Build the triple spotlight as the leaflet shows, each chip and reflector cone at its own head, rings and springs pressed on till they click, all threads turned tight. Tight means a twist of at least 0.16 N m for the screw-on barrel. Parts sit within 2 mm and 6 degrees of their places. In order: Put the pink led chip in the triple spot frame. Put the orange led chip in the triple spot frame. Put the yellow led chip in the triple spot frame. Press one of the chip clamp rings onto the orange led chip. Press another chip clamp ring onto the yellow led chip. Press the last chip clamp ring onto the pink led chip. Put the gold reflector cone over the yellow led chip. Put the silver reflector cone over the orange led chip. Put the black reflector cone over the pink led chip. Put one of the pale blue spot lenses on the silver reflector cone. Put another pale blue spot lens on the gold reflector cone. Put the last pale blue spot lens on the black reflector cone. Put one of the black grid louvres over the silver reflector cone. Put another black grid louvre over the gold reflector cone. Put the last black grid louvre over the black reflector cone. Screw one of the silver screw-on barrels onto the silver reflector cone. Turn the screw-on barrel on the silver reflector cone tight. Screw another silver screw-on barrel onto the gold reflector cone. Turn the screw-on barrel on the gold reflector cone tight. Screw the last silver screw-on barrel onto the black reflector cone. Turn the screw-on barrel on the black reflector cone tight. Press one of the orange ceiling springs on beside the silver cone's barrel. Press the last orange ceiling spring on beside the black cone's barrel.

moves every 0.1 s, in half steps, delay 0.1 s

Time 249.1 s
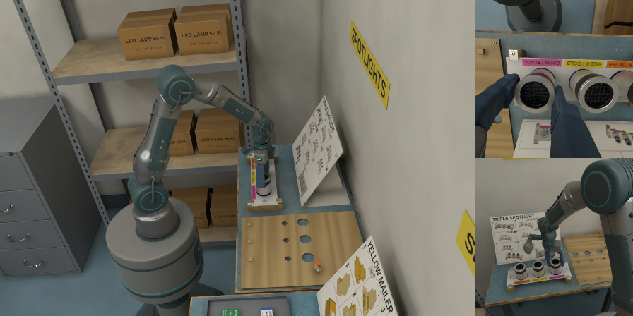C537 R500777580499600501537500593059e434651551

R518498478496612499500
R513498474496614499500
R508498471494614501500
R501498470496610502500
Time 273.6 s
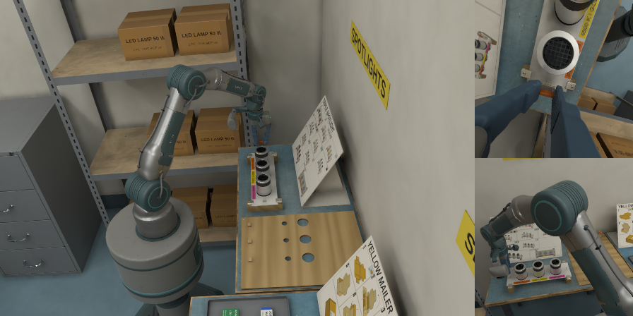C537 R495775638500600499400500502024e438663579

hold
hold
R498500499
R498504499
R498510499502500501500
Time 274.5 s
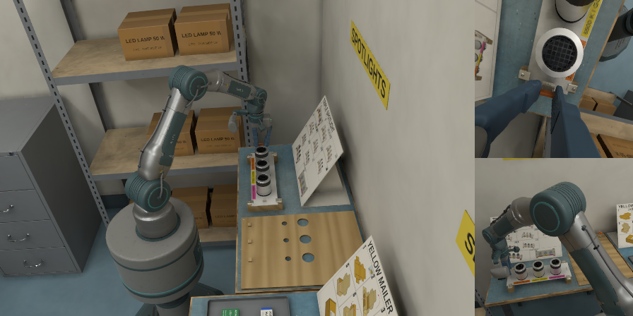C537 R496779637499600500400499502024e439664580

R500510497
R498512499
R498514499
R497512497
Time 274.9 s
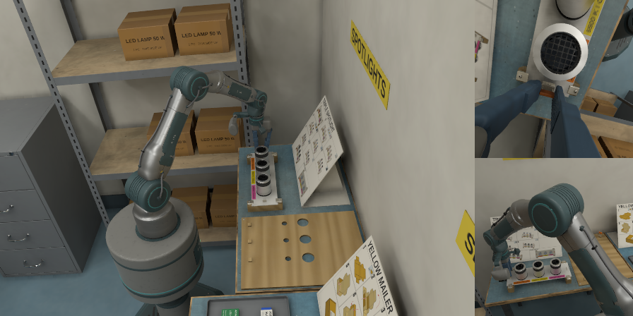C537 R496781637499600500400499502024e440665581

R497512497
R497508497
R497504497
R497498497
R497494497
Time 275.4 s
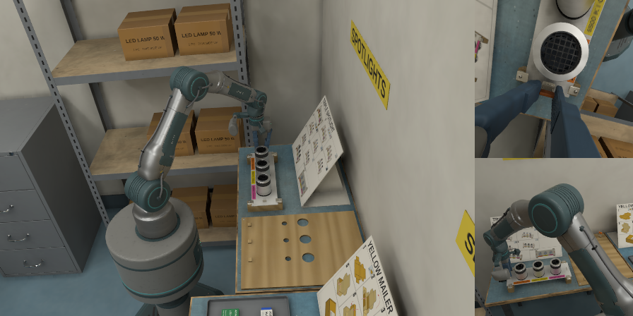C537 R496782637499600500400499502023e440665581

R497492497
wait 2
R497492497499500502510
R497492497499500502509
hold
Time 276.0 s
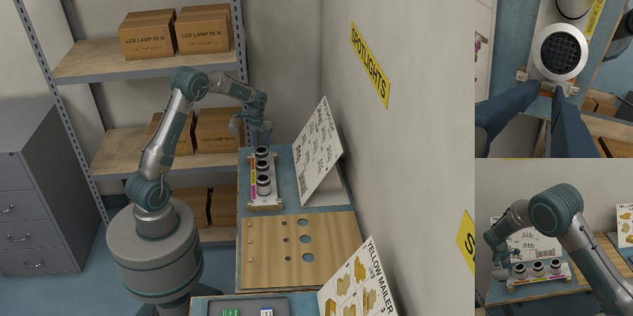C537 R496781637499600500400499502033e440665581

hold
R497490497
R497472497
R498452493
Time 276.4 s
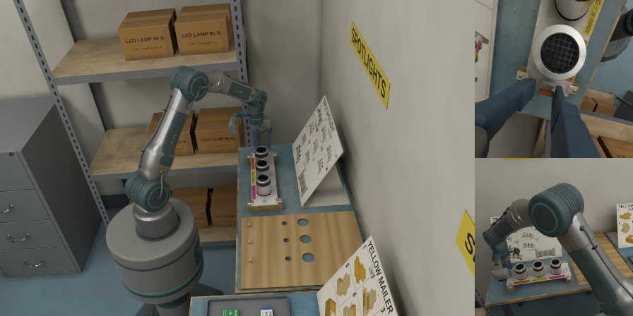C537 R495780637499600499400499502033e440665581

R501440486
R510442465500498500500
R523452434498494499500
R533468408497492500500
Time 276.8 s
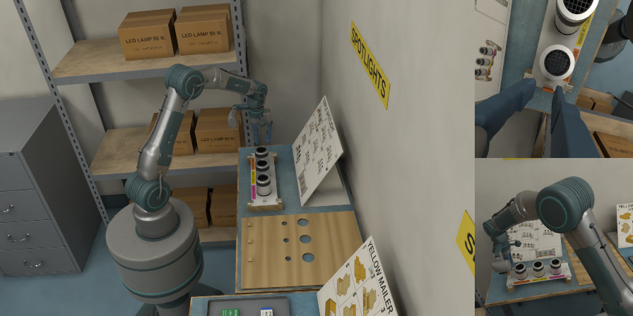C537 R497769633499600500400499501033e437661576

R536484398497492500500
R537494396497492500500
R535498395496490499500
R535496395496488499500
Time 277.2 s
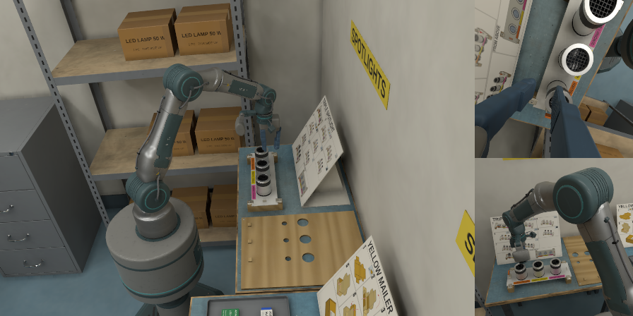C537 R505766612499600498400499495033e437657566

R535496395496488499500
R538498395496490499500
R538498395494488498500
R537498394494488498500
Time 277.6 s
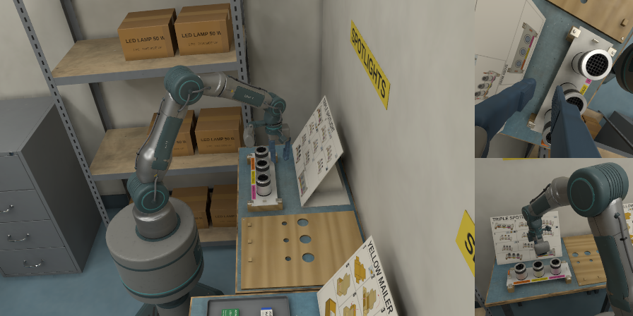C537 R513766590499600496401499486033e439655557

R535496395494486498500
R537496396494486498500
R538498395494486498500
R538498395494488498500
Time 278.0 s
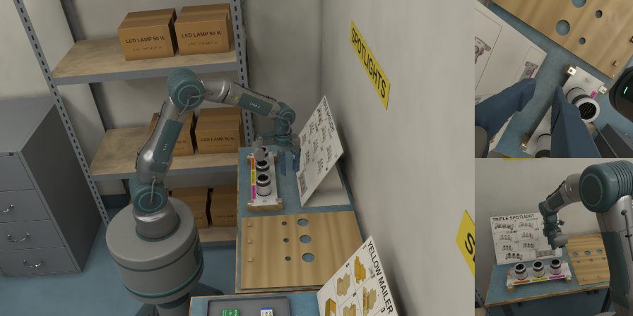C537 R521766569501600492403499476033e441654550

R540498396494486498500
R540498396494486498500
R541498397495486496500
R543498399495486496500
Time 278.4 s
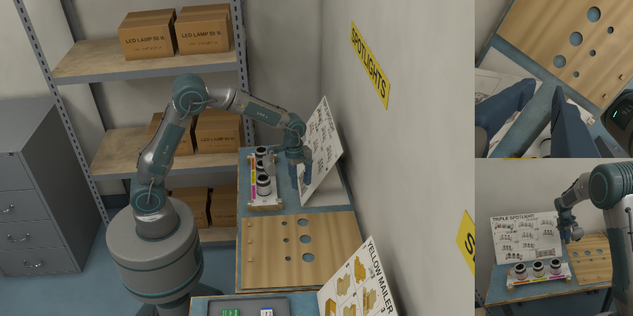C537 R529766547503599490406499467033e445655543

R544498400495486496500
R544498400494488498500
R546496401494488498500
R546498401495488496500
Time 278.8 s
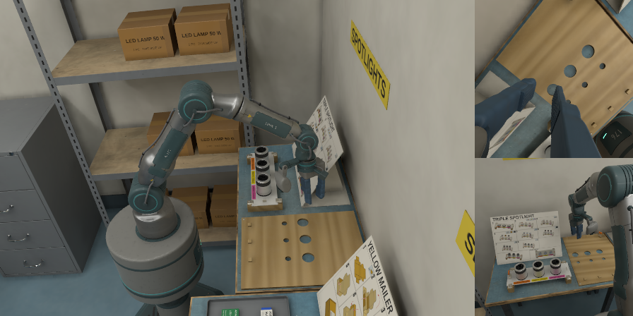C537 R539766526505599487409499458033e450658535

R548498402495488496500
R549498404495488496500
R552498403495488496500
R550498402495488496500
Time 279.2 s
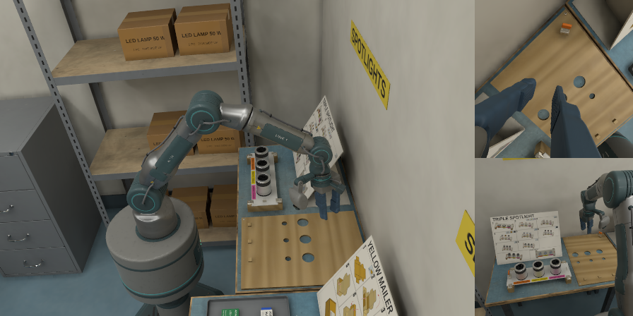C537 R549766506508599486413500450033e457663527

R549498404497490497500
R548502405497490497500
R548512405497492495500
R542530416497492495500
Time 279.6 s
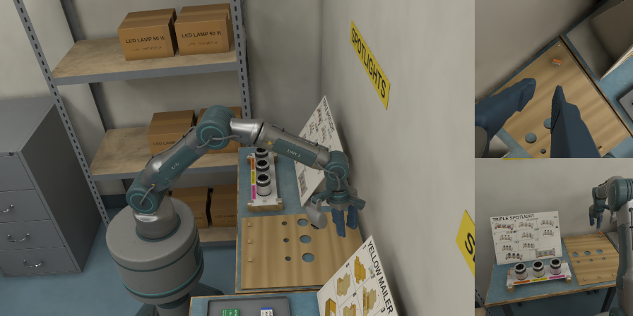C537 R560767485510598485418500443033e464672518

R533552437497494497500
R521560461497496497500
R509552482
R500530497
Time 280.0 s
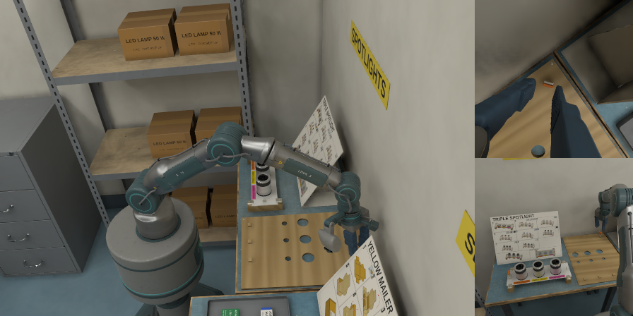C537 R566777473512598484420500440033e472682510

R497512503
hold
hold
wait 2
R497496503
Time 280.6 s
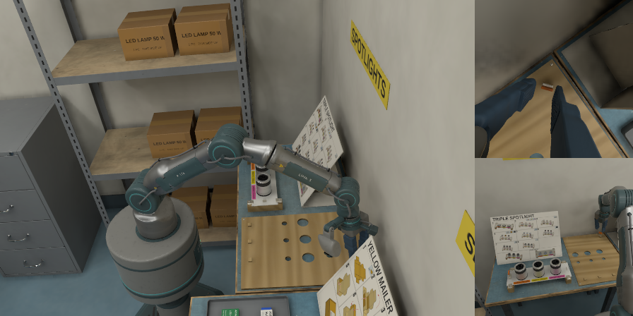C537 R566781472513598484420500440033e473684509

R498496506
R498496506
hold
hold
R498508496492500494500
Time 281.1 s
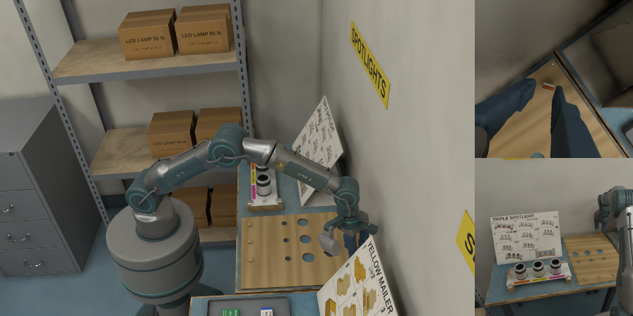C537 R566780473513598483420500440033e473684510

R499520492485498490500
R498530496486498492500
R498530499492500494500
R500526500
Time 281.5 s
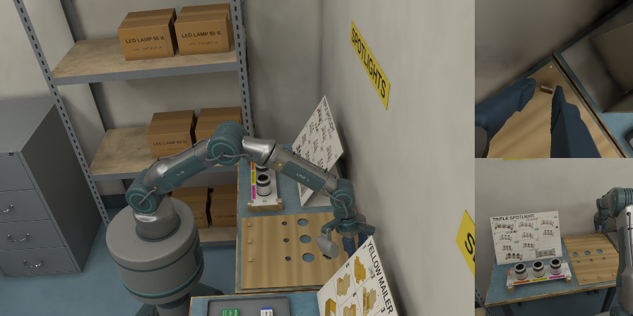C537 R567784472517596477420500440033e472682511

R500514503
R500506503
hold
hold
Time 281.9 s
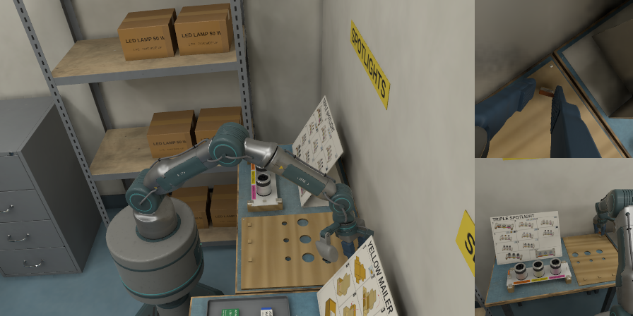C537 R567789472519595476420500440033e473684511

R497496503500500500467
hold
hold
hold
hold
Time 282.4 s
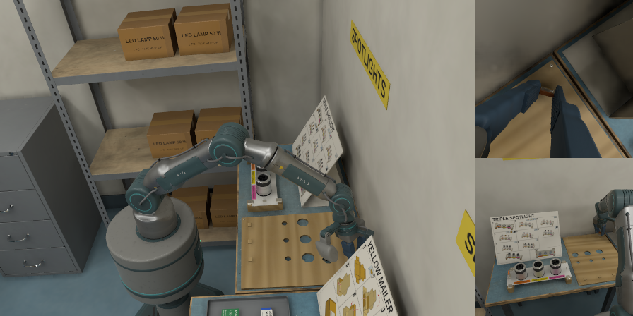C537 R567789472518595476420500440024e473684511

hold
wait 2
R497474500
R493450505
R480430522500504500500
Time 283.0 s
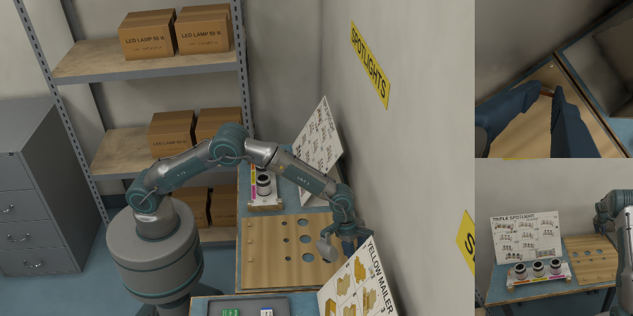C537 R567788472518595476420500440023e473683511

R462428544500510500500
R447444566500514500500
R435468578499516502500
R428488583499518502500
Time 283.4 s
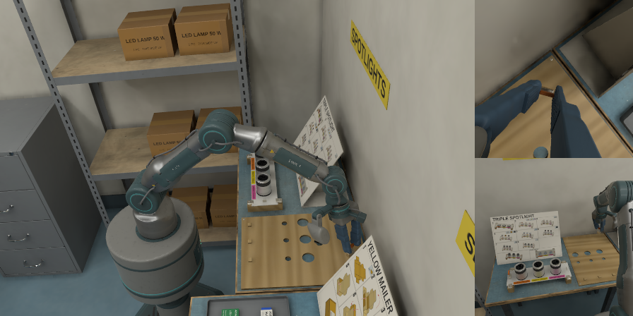C537 R560774480518595475417501445023e465672517

R427494585502518501500
R425496584502520501500
R426498586500522503500
R426498586500522503500
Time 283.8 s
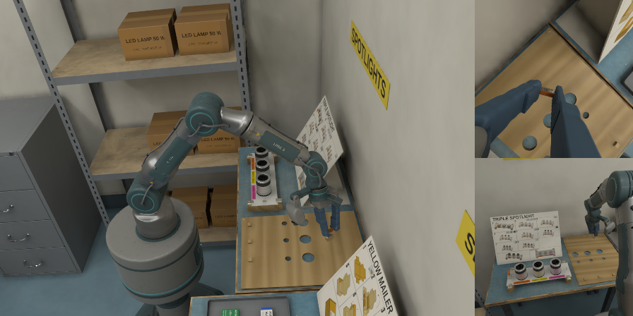C537 R546773497515595472410501456023e455662526

R427498585502522501500
R425498584502524501500
R426498586502524501500
R426498586502522501500
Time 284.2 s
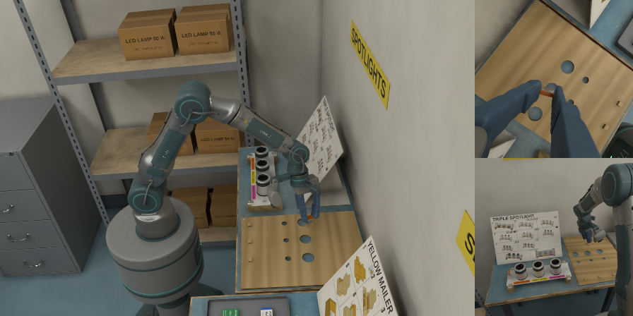C537 R531773514510595470404501471023e447656534

R427498585502522501500
R427498585500520503500
R427498585500520503500
R427500585502518501500
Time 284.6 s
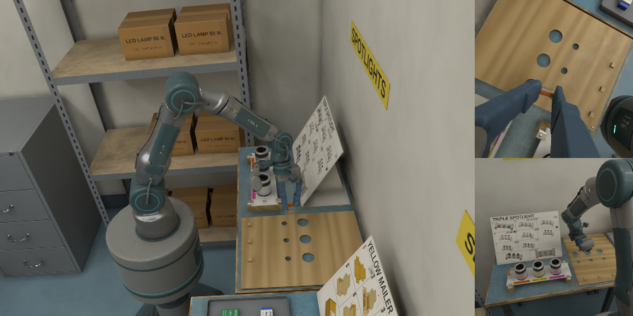C537 R516773532505595469401501486023e439652541

R427500585502518501500
R431500580502514501500
R437502572502512501500
R452508554
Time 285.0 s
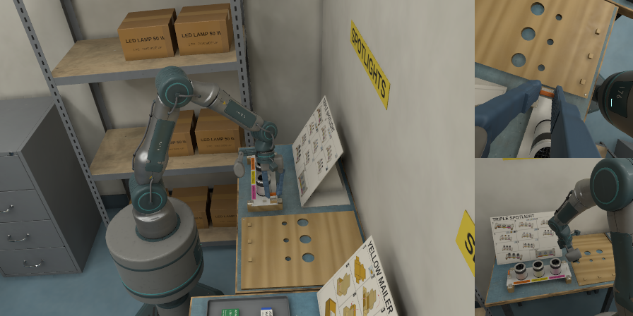C537 R501773549502595468400501498023e432650547

R468510536502504501500
R486508517
R495502506
hold
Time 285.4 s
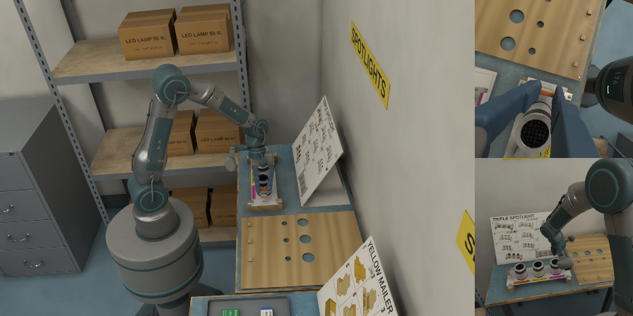C537 R494775558500595469400501502023e430649550

hold
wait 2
R498498496
R499498494
hold
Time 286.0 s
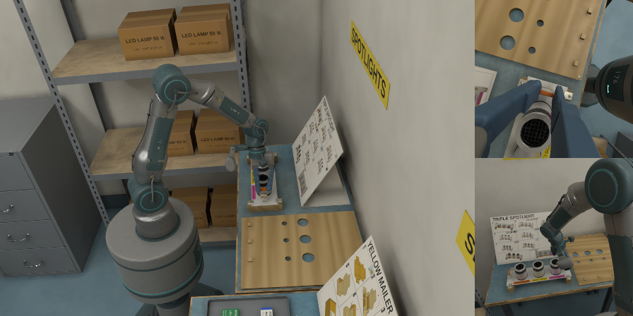C537 R494775558500595469400500502023e430649550

hold
hold
R498502499502500501500
R500508497503500503500
R500514497
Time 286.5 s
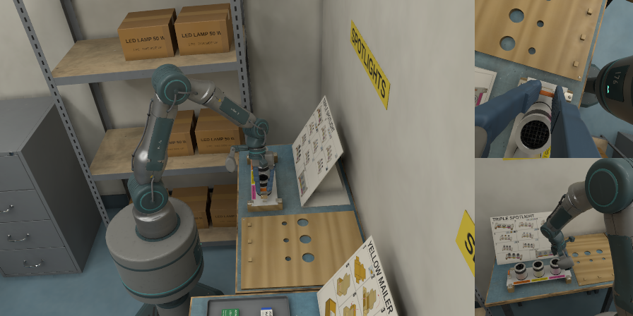C537 R494776557499595469400500502023e431649550

R498516499502498501500
R497516500
R498514499
R498514499
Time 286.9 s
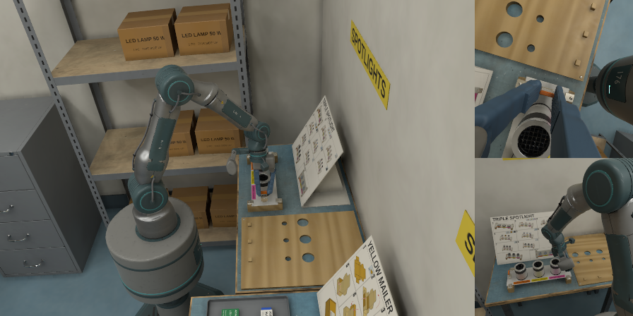C537 R494779557498596470400499501023e433651551

R498514499
R498512499
R498512499
R498508499502500501500
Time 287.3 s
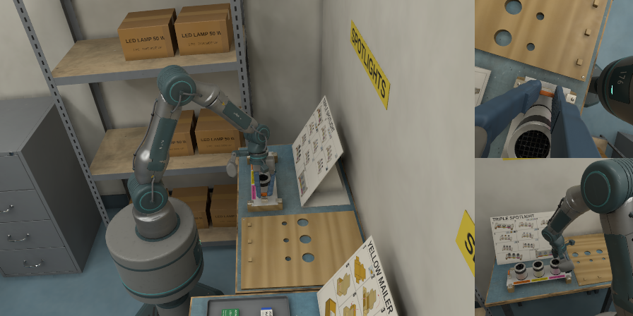C537 R495781557499596470400499501023e435651551

R498504499
R498498499
R498494499
R498492499
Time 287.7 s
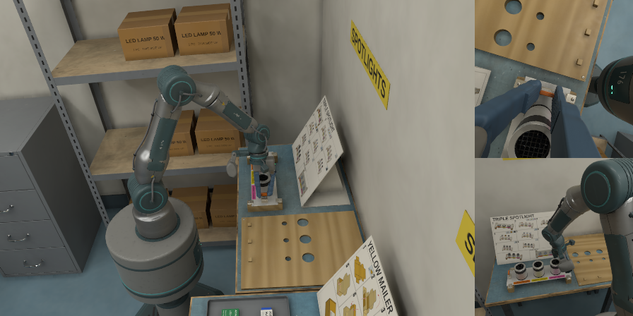C537 R495781557499596471400499501023e434651551

hold
hold
R498492499500500500510
R498492499500500500509
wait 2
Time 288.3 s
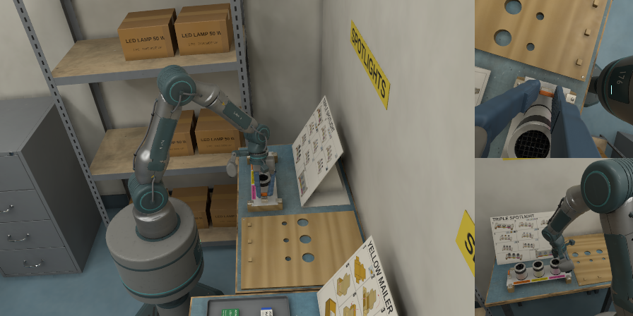C537 R494781557499596471400499501032e434651551

hold
hold
R496490499
R496472499
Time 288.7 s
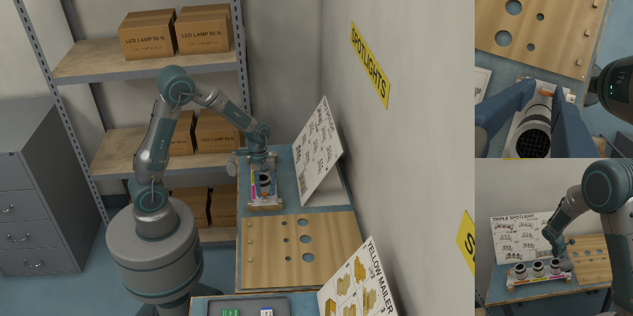C537 R495780557499596471400499501033e434651551

R496454499
R497444497
R496434499
R493420499
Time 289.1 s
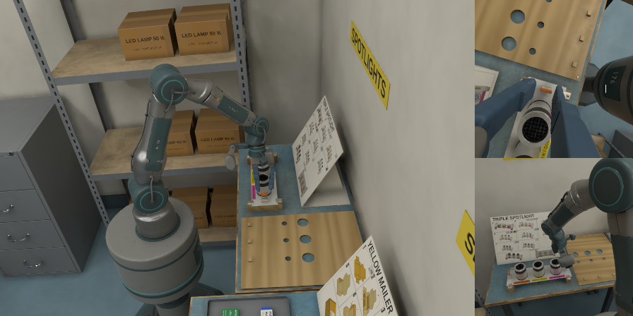C537 R494771557499596471400499501033e429648549

R480412499500500500540
R460414499500500500540
R439430500500500500540
R423450500499502502539
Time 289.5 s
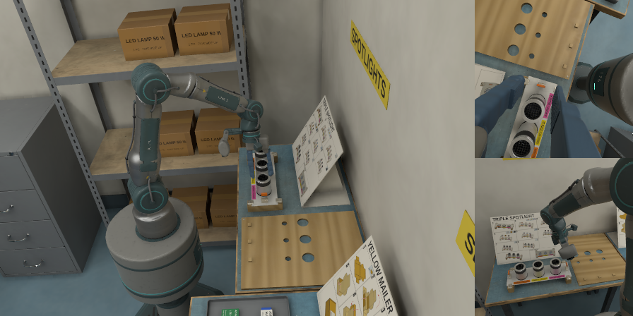C537 R489754557500596471400500501064e416644544

R416470499
R416484499
R429494499
R447498499
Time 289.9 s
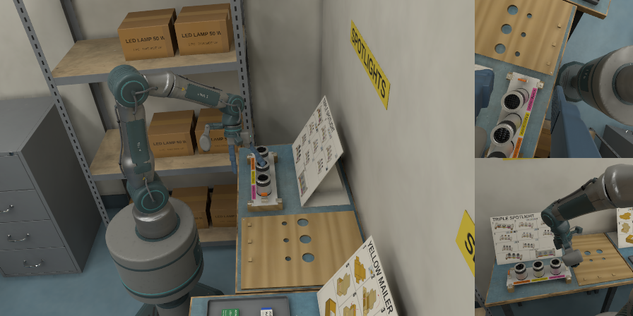C537 R472748557499596471400500501090e401641538

R469500501
hold
R496498499
hold
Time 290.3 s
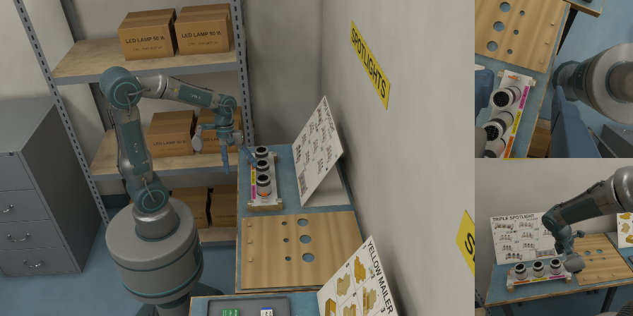C537 R467749558499596471400499502090e396641535

hold
hold
hold
hold
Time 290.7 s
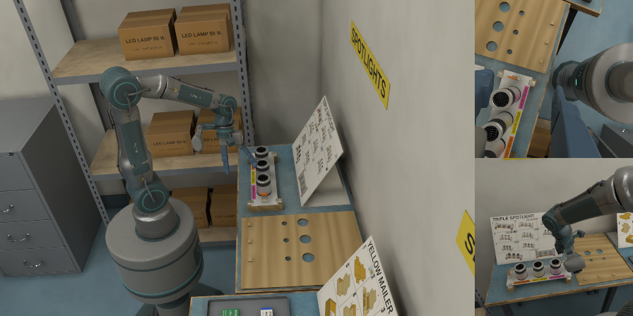C537 R467748558498596471400499502090e396641535

hold
hold
hold
hold
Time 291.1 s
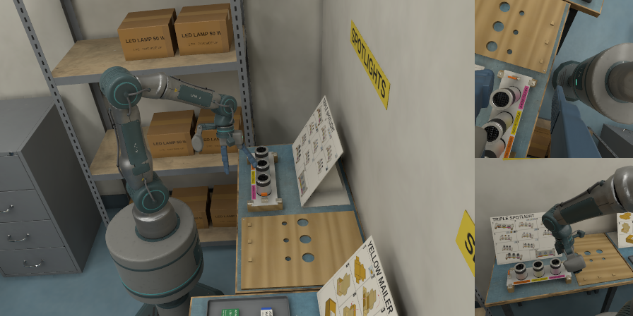C537 R467748558498596471400499502090e396641535

done
